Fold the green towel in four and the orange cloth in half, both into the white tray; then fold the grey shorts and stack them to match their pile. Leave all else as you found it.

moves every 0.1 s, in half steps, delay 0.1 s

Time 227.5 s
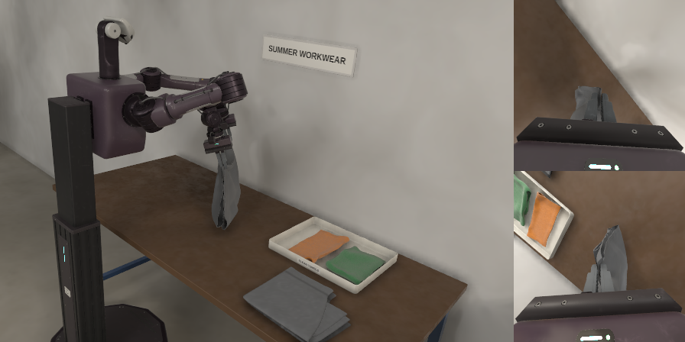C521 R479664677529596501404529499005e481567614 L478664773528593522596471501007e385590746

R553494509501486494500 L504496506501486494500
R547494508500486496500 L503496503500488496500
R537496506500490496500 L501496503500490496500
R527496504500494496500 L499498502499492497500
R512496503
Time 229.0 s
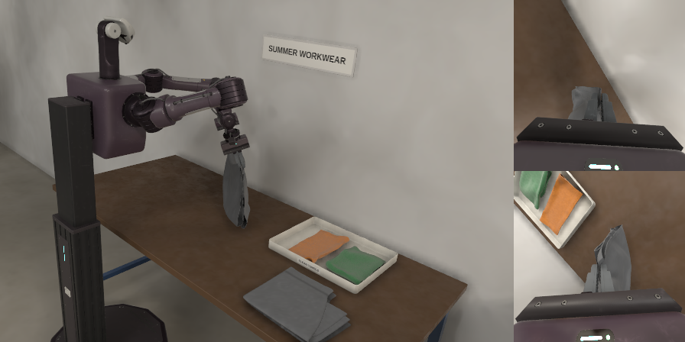C521 R496663680534594505407534486005e481570609 L481663774530592526593466514007e387591744

hold
hold
hold
L495498497
hold
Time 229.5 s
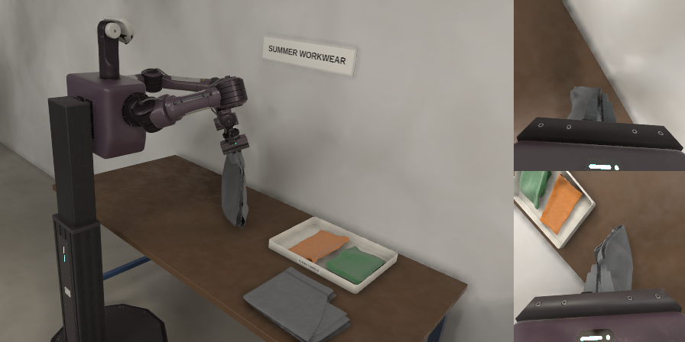C521 R496663680534594505407534486005e481570609 L480663775530592526593466514007e386591745

hold
hold
hold
hold
hold
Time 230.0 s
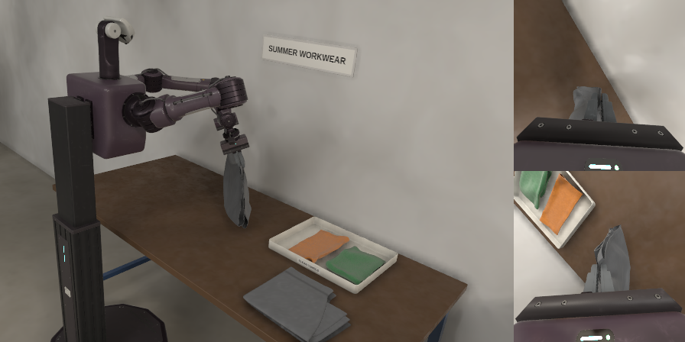C521 R496663680534594505407534486005e481570609 L480663775530592526593466514007e386591745

hold
hold
hold
hold
hold
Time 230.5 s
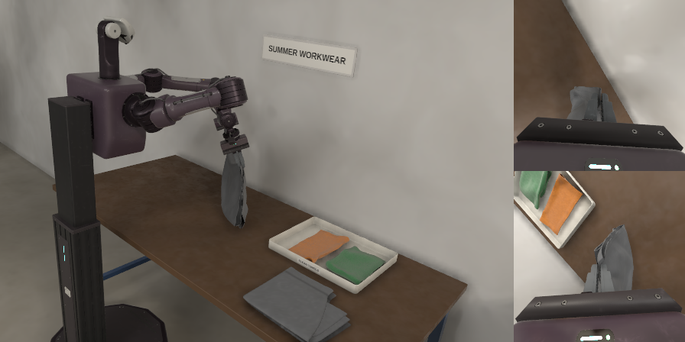C521 R496663680534594505407534486005e481570609 L480663775530592526593466514007e386591745

hold
hold
hold
hold
hold
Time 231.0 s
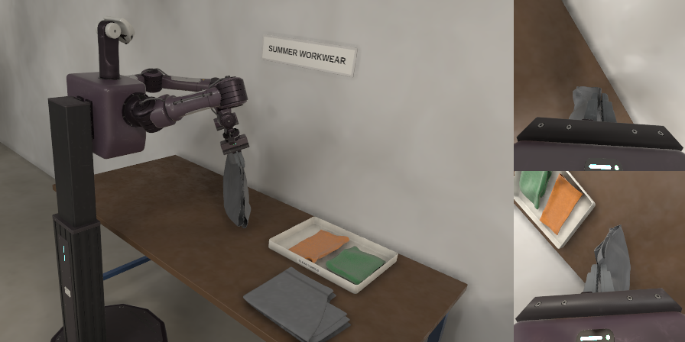C521 R496663680534594505407534486005e481570609 L480663775530592526593466514007e386591745

R490506498 L487506499
R484516497501498498500 L481516498
R476524495 L472526498501500498500
R472530494500500496500 L468530498502500496500
R466536493 L464534497500500496500
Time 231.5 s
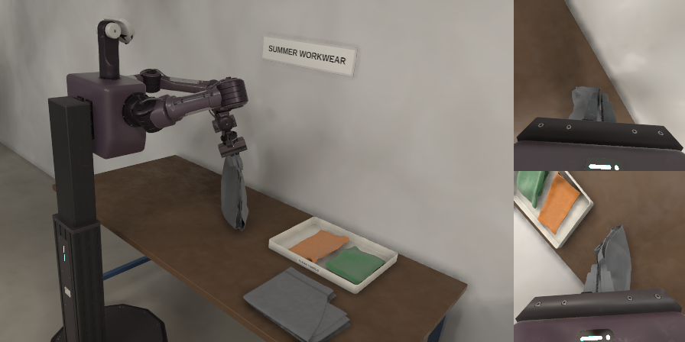C521 R492668679535594505408535485005e482572611 L477668774530592526593465514007e381593751

R463538494502500496500 L460538495500498496500
R461538493e510524520 L459538494
R460538490501498498500e511532518 L459538494501500498500e469514523
R460538490 L459536494502500496500e468512522
R458536491501500498500 L459536494
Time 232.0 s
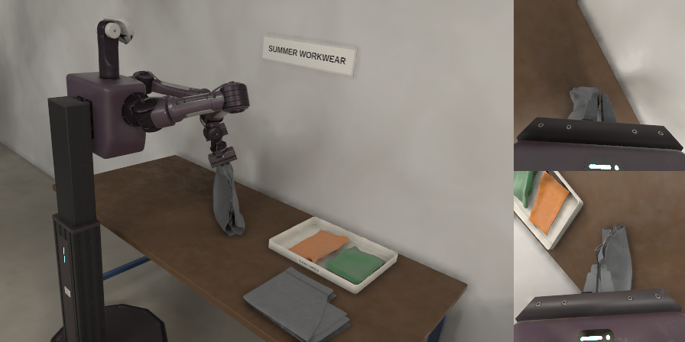C521 R484678678537593506409538485005e484577616 L468678773533591527592463515007e373597758

R457534493 L456536495499500497500
R457534493499500497500 L454536494
R455534492500500496500 L454534494
R455534492 L457534493501500498500
R457534493 L458532491
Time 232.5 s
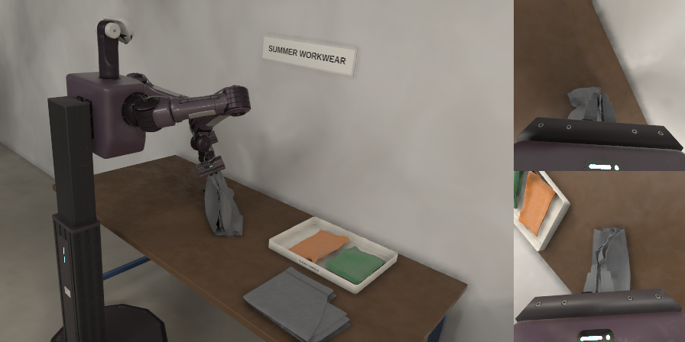C521 R473688676539592506410540485005e485581627 L457688771534590527591461515007e362601764

R457532493501500498500 L456532491499500497500
R456532491 L455532492
R455532492501500498500 L455532492501500498500
R455532492 L456534491501500498500
R455534492501500498500 L458534491
